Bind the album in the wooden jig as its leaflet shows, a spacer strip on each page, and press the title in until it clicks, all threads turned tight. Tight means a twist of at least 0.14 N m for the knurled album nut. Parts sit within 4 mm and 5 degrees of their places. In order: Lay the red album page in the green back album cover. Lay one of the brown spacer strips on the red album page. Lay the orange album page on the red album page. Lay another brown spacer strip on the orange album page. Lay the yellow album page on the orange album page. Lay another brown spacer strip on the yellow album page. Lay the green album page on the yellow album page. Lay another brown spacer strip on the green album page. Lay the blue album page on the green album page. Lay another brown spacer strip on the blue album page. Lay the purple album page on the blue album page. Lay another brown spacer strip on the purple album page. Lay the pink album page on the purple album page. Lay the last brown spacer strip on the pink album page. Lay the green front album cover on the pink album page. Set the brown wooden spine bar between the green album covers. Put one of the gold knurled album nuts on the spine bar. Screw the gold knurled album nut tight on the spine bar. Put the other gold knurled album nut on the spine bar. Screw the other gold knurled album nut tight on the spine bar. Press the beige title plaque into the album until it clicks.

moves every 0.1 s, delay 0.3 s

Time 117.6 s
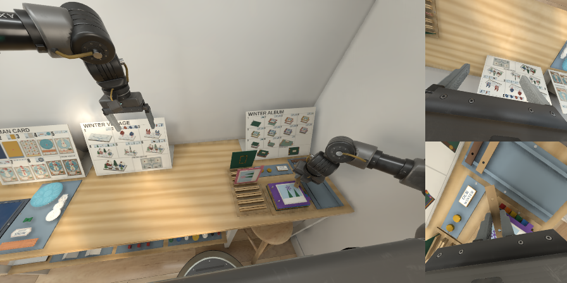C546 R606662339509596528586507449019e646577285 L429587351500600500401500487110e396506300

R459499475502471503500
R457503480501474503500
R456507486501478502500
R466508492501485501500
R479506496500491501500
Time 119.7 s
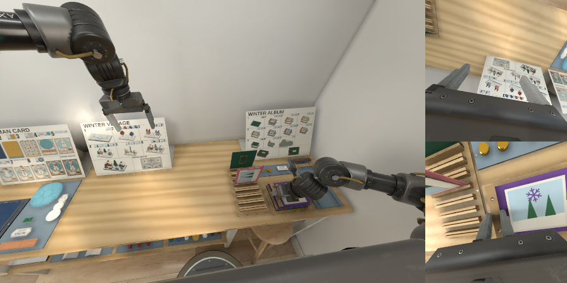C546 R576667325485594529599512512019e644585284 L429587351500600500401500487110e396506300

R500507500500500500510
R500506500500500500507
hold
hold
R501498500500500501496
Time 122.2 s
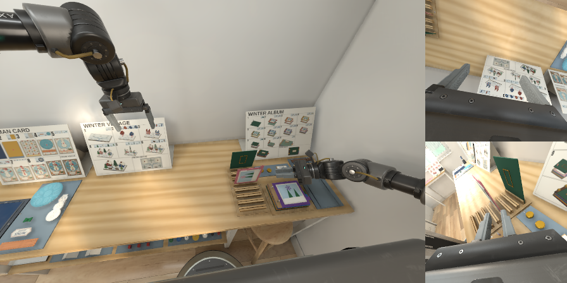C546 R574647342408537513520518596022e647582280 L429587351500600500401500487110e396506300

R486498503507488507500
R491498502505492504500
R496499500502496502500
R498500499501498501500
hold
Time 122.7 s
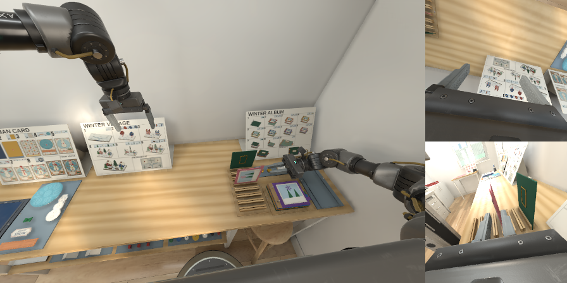C546 R566646344402519491491502600022e636587295 L430587351500600500401500487110e396506300

R499500500
hold
hold
hold
R489501499
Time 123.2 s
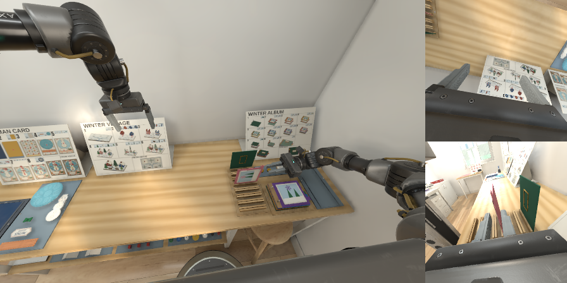C546 R565646345402518488488500599022e635587296 L429587351500600500401500487110e396506300

R478503497
R472505496
R475505497
R485503498
R494501499
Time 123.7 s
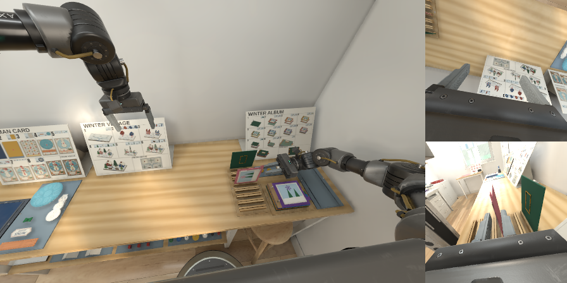C546 R558647344402518488488500599022e634590296 L429587351500600500401500487110e396506300

hold
R500499500500500500478
hold
hold
R500500500
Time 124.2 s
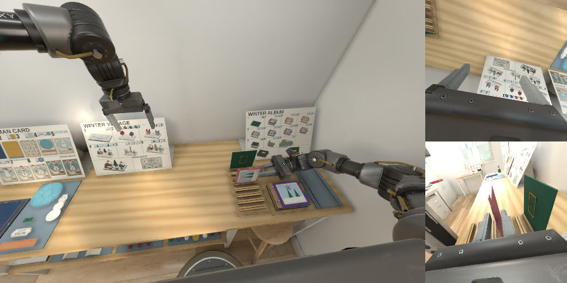C546 R554648343402518488488500599022e634591296 L429587351500600500401500487110e396506300

hold
hold
hold
hold
hold
hold
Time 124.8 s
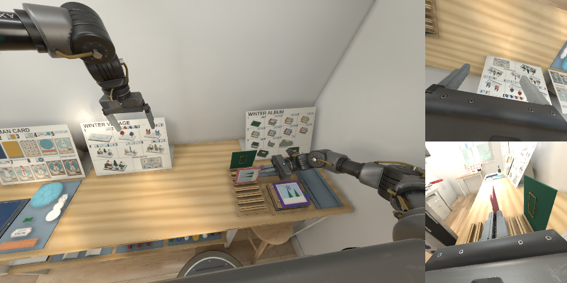C546 R554648343402518488488500599004e634591296 L429587351500600500401500487110e396506300

R503488500
R508475501
R522466502500501500500
R534465501500503501500
R541473495500511501500
R541482489500519500500
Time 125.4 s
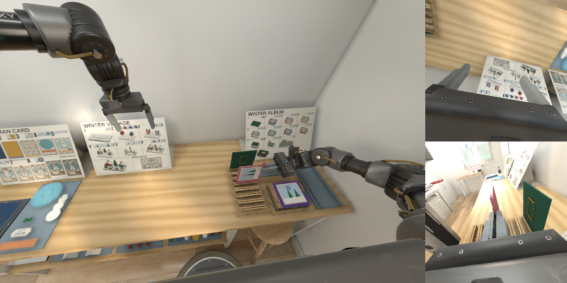C546 R558640344402518488488500599004e638586294 L429587351500600500401500487110e396506300

R537491483500526500500
R533494480500529501500
R529497480499530502500
R529498481498530504500
R528501486494527509500
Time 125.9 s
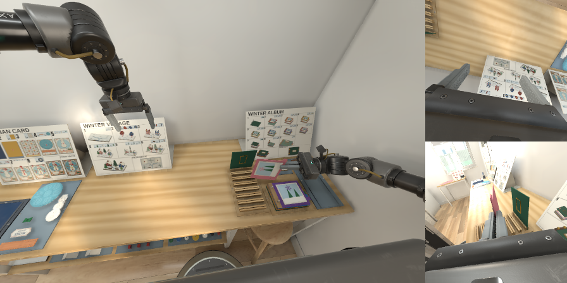C546 R577632338404519520521500598004e652576269 L429587351500600500401500488110e395506300

R527504489490523515500
R525507493487519520500
R524508495486517522500
R522509497485515523500e496524495
R521510497485514523500
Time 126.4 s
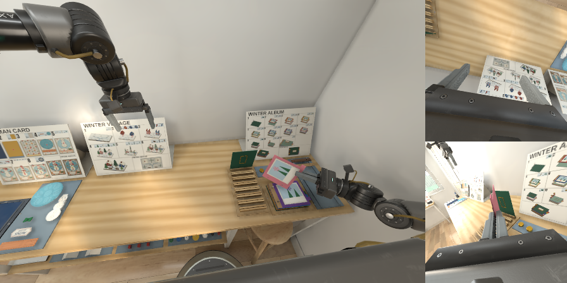C546 R591632332418509557558519579004e656569258 L429587351500600500401500487110e396506300

R519511497486514523500
R518512496486514523500
R517513494486514523500
R515516492485514523500
R512518490485514523500
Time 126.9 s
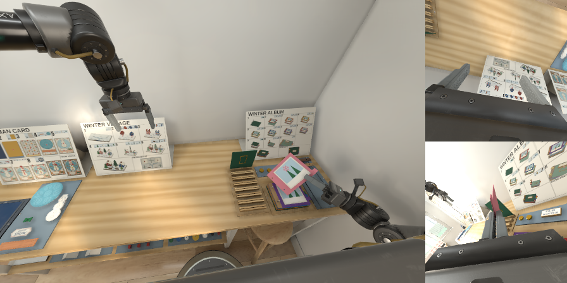C546 R601636330433497575558560555004e654580255 L429587351500600500401500487110e396506300

R509521487485514523500
R504524483486513522500
R500528480486513522500e489526475
R498529480487512521500e488525471
R498528482488511518500
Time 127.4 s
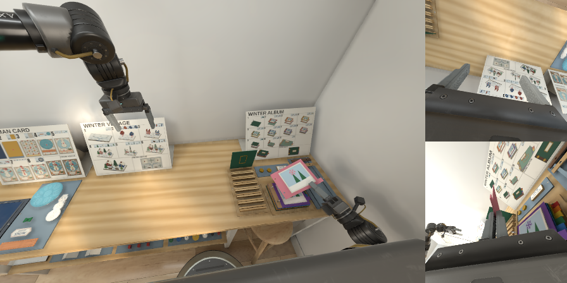C546 R607646324455496589537590523004e651590248 L429587351500600500401500487110e396506300

R498523488491508513500
R497517495495505508500
R498510499498502503500
R499505500499501501500
hold
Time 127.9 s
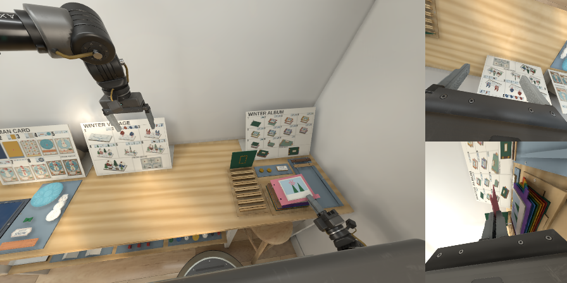C546 R606659317470502595513599502004e646601238 L429587351500600500401500487110e396506300

hold
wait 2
R500501500
R500503500501499500500
R500504500502499500500
R500505500
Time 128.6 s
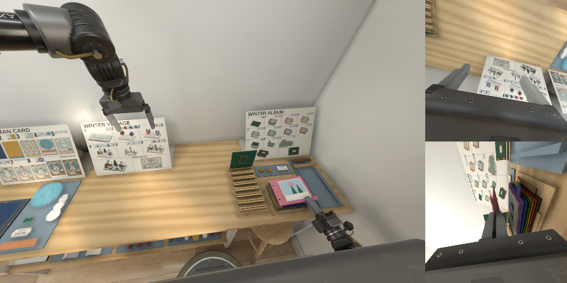C546 R606660317471502596512599501004e645602237 L429587351500600500401500487110e396506300

R500506500
R500506500
R500504500
hold
hold
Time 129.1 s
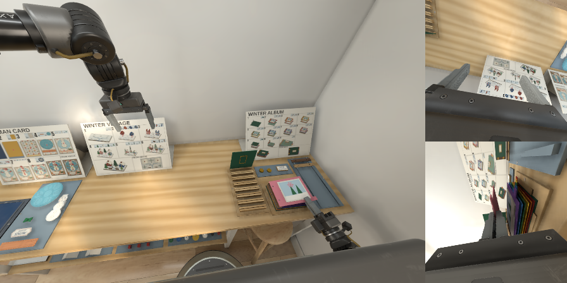C546 R606662317470501595512599503004e643605236 L429587351500600500401500487110e396506300

hold
R499502499500500498500
R499504499501500497510
R499504500501500497500
hold
hold
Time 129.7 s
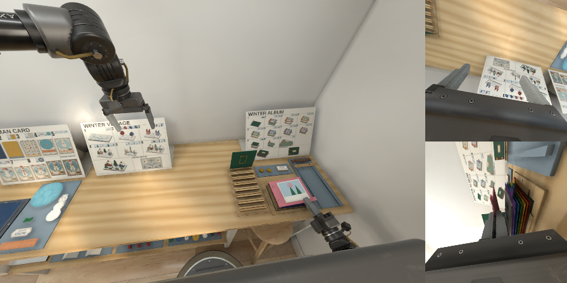C546 R606664317470501596514599503004e643606236 L429587351500600500401500487110e396506300

R502500499
R509500494
R518498488499501500513e504491488
R522492486494502499500e514476491
R521483487489504497500
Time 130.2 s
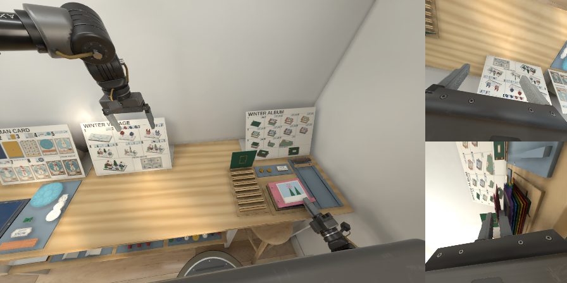C546 R606665317470501595516599504014e643606236 L429587351500600500401500487110e396506300

R517474495482507494500
R512472505476509493500
R509482522473509492500
R510496535472509492500
R512506543474508492500
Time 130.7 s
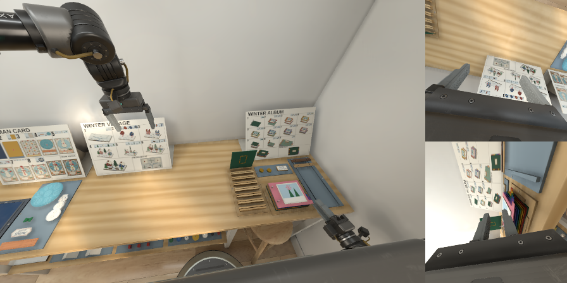C546 R615657312478520595521597484027e654583241 L429587351500600500401500487110e396506300

R513510544476508493500
R513510542478508493500
R511509536481507494500
R510508533482506494500
R510508531482505495500
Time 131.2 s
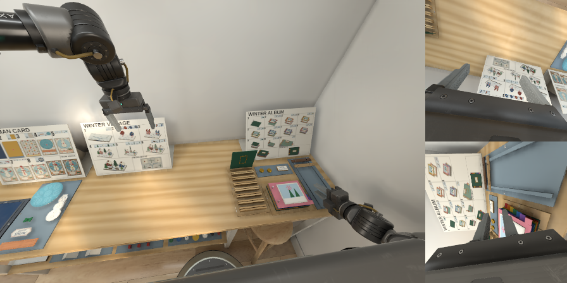C546 R621657331496561579526577442027e657564257 L429587351500600500401500487110e396506300

R511508532482506495500e491536516
R511509530482506495500
R511509533481506494500
R511510535479507494500
R510510540477507493500
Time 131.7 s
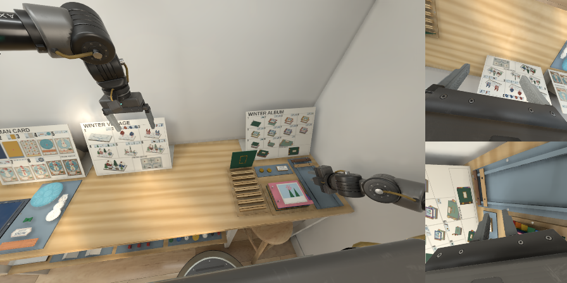C546 R626661348510581558524554420027e653577264 L429587351500600500401500487110e396506300

R509511537476507493500e449523578
R509511531478506494500e450503575
R510510524480506494500e453491566
R508508514485505495500e462489549
R506505506490503496500e474491531
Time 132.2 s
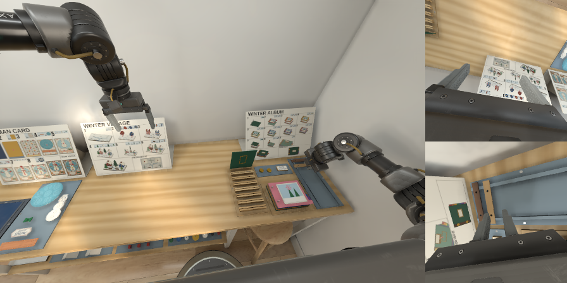C546 R632666366524594524517520404027e633592296 L429587351500600500401500487110e396506300

R505503502
R503502501498500499500
R501502500499500499500
hold
hold
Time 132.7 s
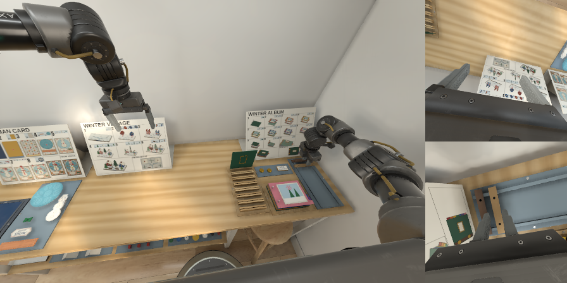C546 R636668372530595505512501401027e621588311 L430587351500600500401500487110e396506300

R500500500
hold
R500506499
R500515499
R500520500
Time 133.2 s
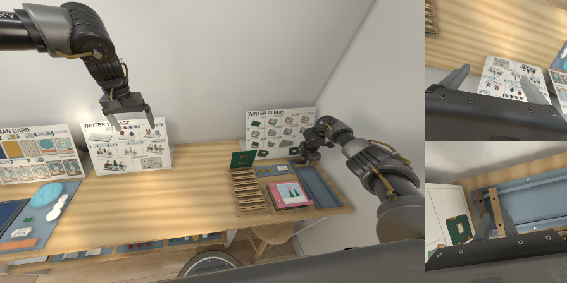C546 R636669372531595504512500401027e621588311 L429587351500600500401500487110e396506300

R500517500
R500511500
R500506500500500500473
R500503500
hold
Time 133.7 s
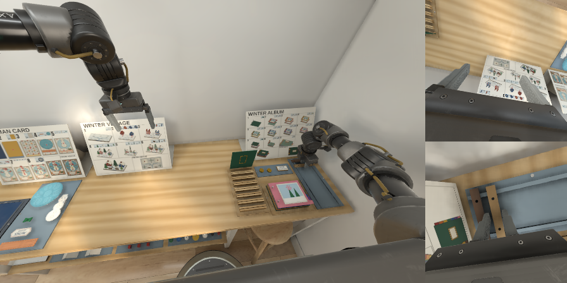C546 R636676372531595504512500401027e618591311 L429587351500600500401500487110e396506300

hold
hold
R500492500
R500480499
R494472494501494501500
R484470485501486501500e528489480
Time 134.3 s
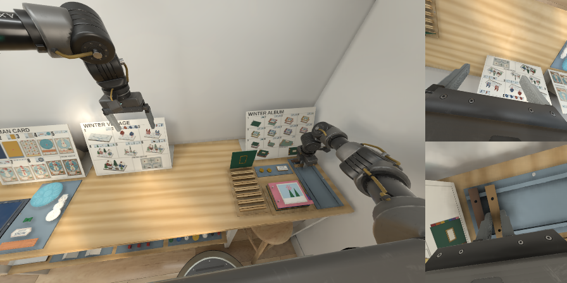C546 R636677372531595503512500401019e618591312 L429587351500600500401500487110e396506300

R476477476501478501500e534487473
R470487469501474502500e535482472
R467494466500471503500e532479473
R465497464500470503500e528480474
R465497465500470503500
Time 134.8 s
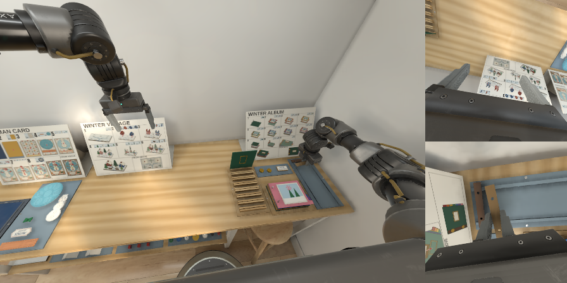C546 R629665366529595512533502406019e632586302 L429587351500600500401500487110e396506300

R465497465501470503500
R465496466501470503500
R465496466501470503500
R464496466501470503500
R464496466501470503500
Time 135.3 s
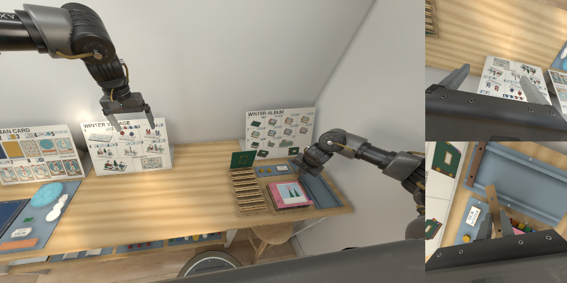C546 R612663349516595525575505434019e643579289 L429587351500600500401500487110e396506300

R463497466501470503500
R461498467501470503500
R458502472501472502500
R455507480501476502500
R462509488501483502500
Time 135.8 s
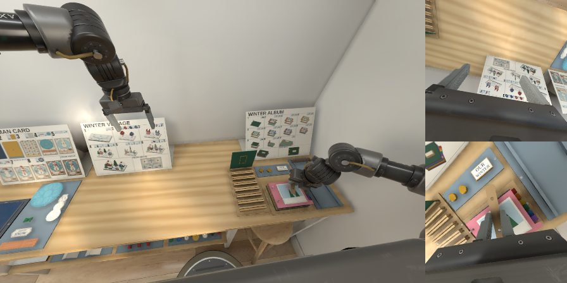C546 R594661332497595531597510479019e648577281 L429587351500600500401500487110e396506300

R474507494501490501500
R486503498500495501500
R493501499500497500500
R497501500500499500500
hold
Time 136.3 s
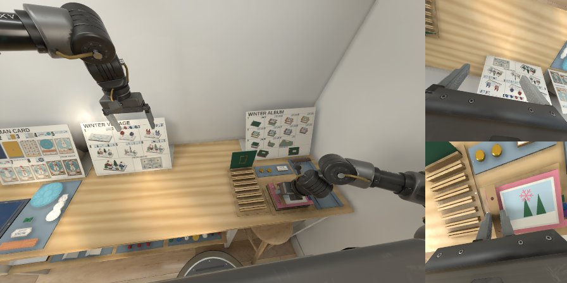C546 R577664325486594530599512510019e644583284 L430587351500600500401500487110e396506300

R500500500
hold
hold
hold
R501502499
R501505499
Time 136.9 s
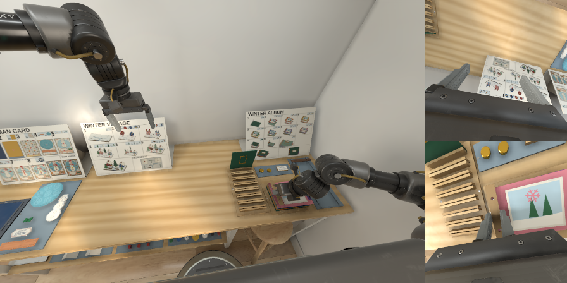C546 R576664325485594529599512512019e644584285 L429587351500600500401500487110e396506300

R501506499
R500506499
R500505500
R500505500
hold
hold
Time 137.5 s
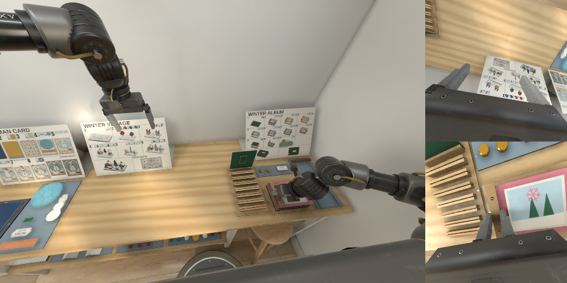C546 R576666324485594529599512512019e644585284 L429587351500600500401500487110e396506300

hold
R500502500
R500504500500499500510
R499503500500499500507
R499501500500500500500
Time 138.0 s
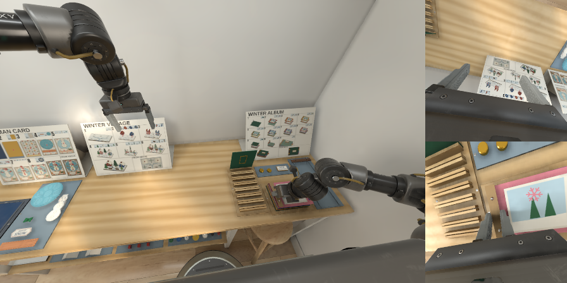C546 R576668324485594529599512511019e644585284 L429587351500600500401500487110e396506300

hold
R501498500501500501496
R505488501502497502500
R509477503504493504500
R509471511508487509500
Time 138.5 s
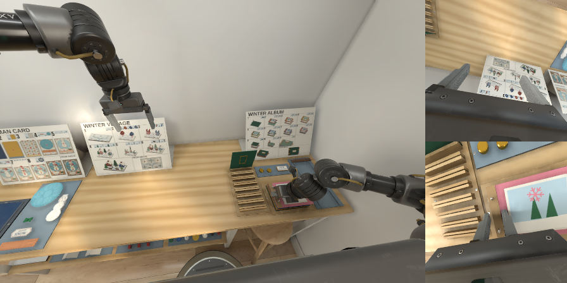C546 R576668324484594529598512512022e644586283 L429587351500600500401500487110e396506300

R507471519511481513500
R503476527514478514500
R498482531515477515500
R495488532515477515500
R495490532514477515500
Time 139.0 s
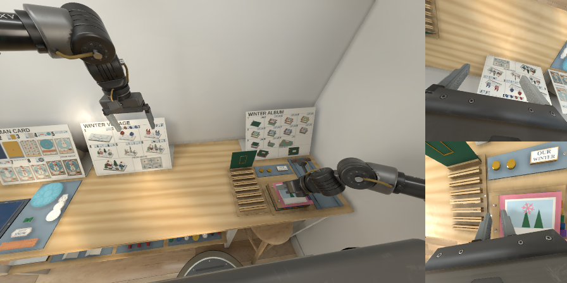C546 R579656331463586536590523538022e652573273 L429587351500600500401500487110e396506300

R495490532515477515500
R495490531515477515500
R495490530514477515500
R494490530514477515500
R491492528514478515500
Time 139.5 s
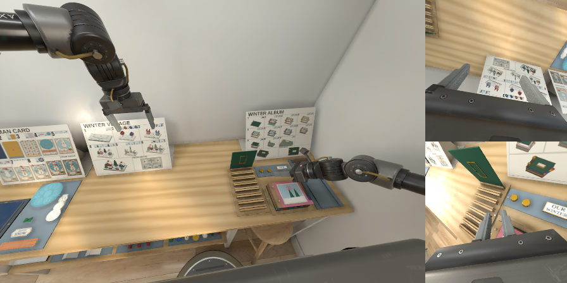C546 R577651347430563533560528575022e651576274 L429587351500600500401500487110e396506300

R489493526514478515500
R484493525513478515500
R481494523513478514500
R477495521513479514500
R477496519512481512500
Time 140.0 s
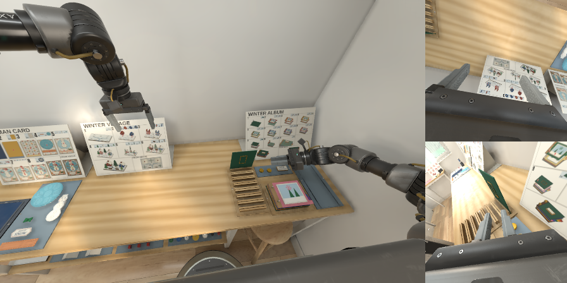C546 R573647360407536512520518596022e638586293 L429587351500600500401500487110e396506300

R482497513509486508500e458502536
R489498507506491505500e474502520
R496500502503495502500e487503508
R499500501501498501500
R500501500
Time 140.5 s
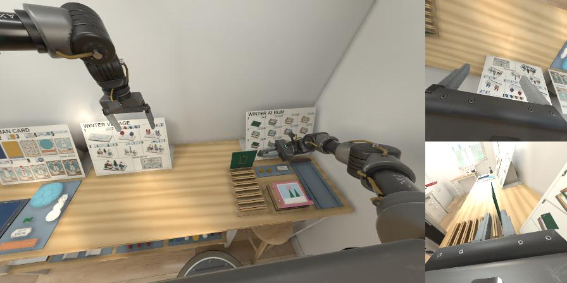C546 R564645368402518490490501599022e617588314 L430587351500600500401500487110e396506299

hold
hold
hold
hold
R489502498
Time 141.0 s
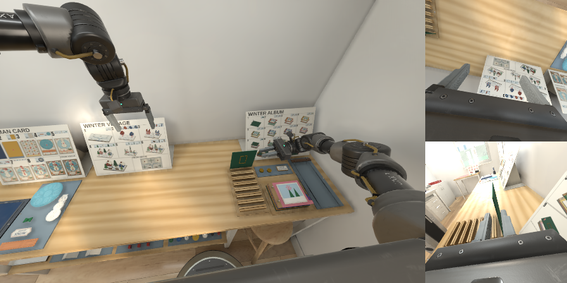C546 R563645369402518488488500599022e615588316 L430587351500600500401500487110e396506300

R478504497
R472505497
R475504497
R484502498
hold
hold
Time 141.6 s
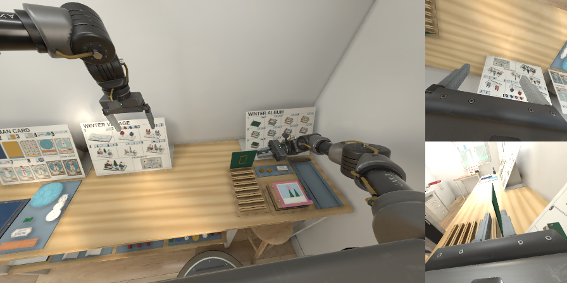C546 R555647368402517488488500599022e615590315 L429587351500600500401500487110e396506300

R500500500500500500478
hold
hold
hold
hold
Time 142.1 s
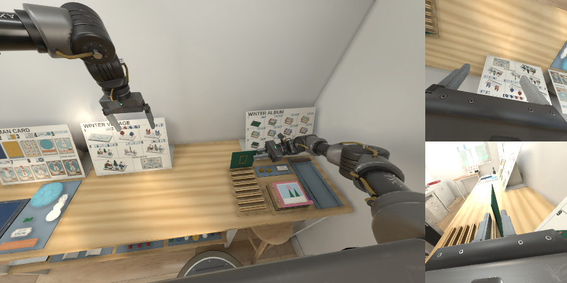C546 R552647368402518488488500599022e615590315 L429587351500600500401500487110e396506300

hold
hold
hold
R503487500
R508475500
R523465502
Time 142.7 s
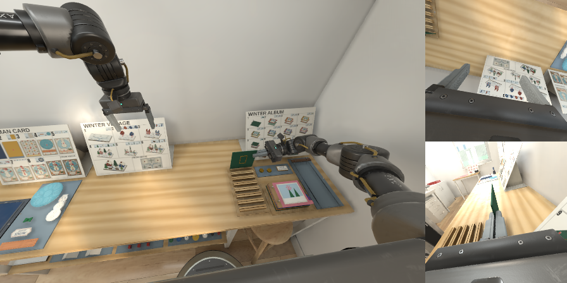C546 R552647368402518488488500599002e615590315 L429587351500600500401500487110e396506300

R535466501500503501500
R541473496500511501500
R540482488500519501500
R536491483500524500500
R531494482500525500500
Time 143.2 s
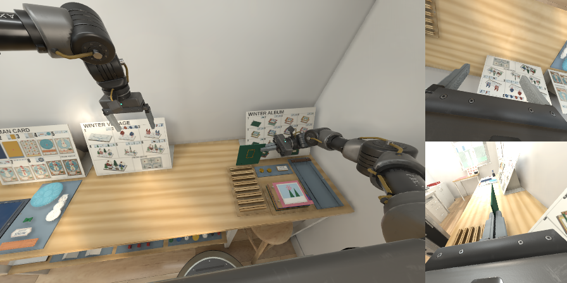C546 R564633368402517494494500600002e628582308 L430587351500600500401500487110e396506300

R527497482500526501500
R526498482499527502500
R527500482496527505500
R527502483492524511500
R526505484489521517500
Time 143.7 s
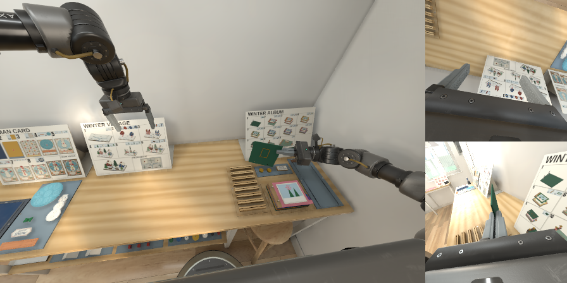C546 R579631359408518535536501593002e648584275 L429587351500600500401500487110e396506300

R524507486487517521500
R522509487486515523500
R521510488486514523500
R521510487486514523500
R520511485486514523500
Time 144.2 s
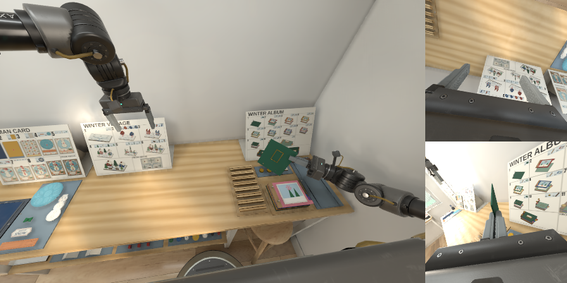C546 R592633352422505563561532573002e652584259 L429587351500600500401500487110e396506300

R519512483485513523500
R517514480486513523500
R516516477486514523500
R513520471486514523500
R509523465486513523500
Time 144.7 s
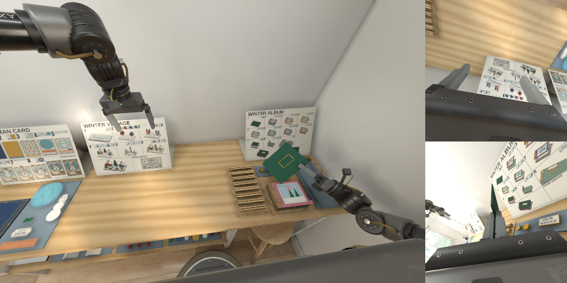C546 R602638344439495579554570546002e651591248 L429587351500600500401500487110e396506300

R504526459486513522500
R502529455486513521500
R500530456487512520500
R499527466490510517500
R498520482493506511500
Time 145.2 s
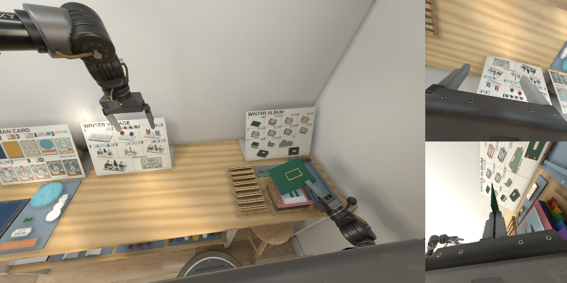C546 R606651326461498592529595515002e647598231 L429587351500600500401500487110e396506300

R498514493496503506500
R499508499
R499504500499501501500
hold
R500500500500500500500
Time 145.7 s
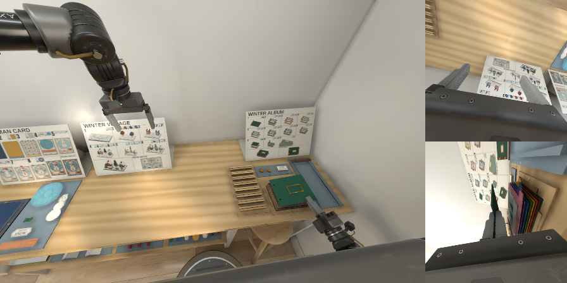C546 R606660316471502596512599502002e642604223 L429587351500600500401500487110e396506300

hold
hold
hold
R499501500
R499504500
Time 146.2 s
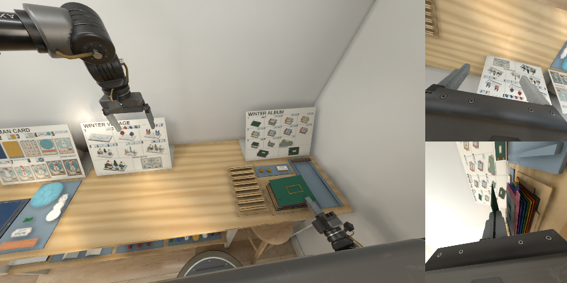C546 R606660317471502596512599501002e642604223 L429587351500600500401500487110e396506300

R499505499
R500505499
R500505500
R500505500
R500503500
hold
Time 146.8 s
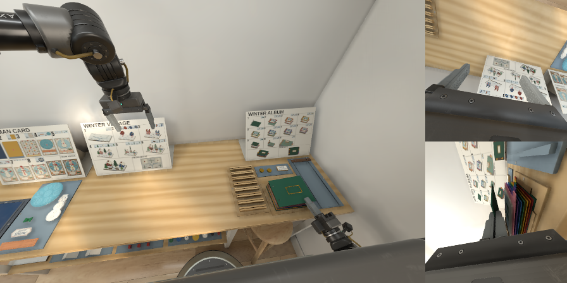C546 R606662316471502596512599501002e640606222 L429587351500600500401500487110e396506300

hold
R500500500500500498500
R499500500500500497511
R499500500501500497500
hold
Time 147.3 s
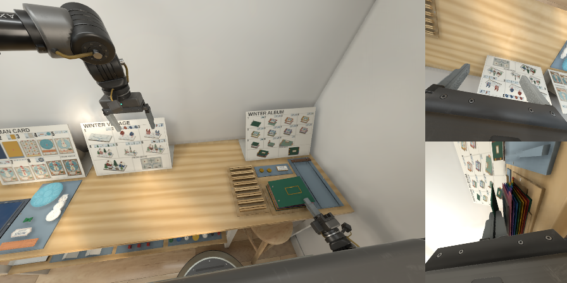C546 R606664317471503596513599501002e640606222 L429587351500600500401500487110e396506300

hold
R501499499
R509499494
R518498489499500500514
R522493486495502499500
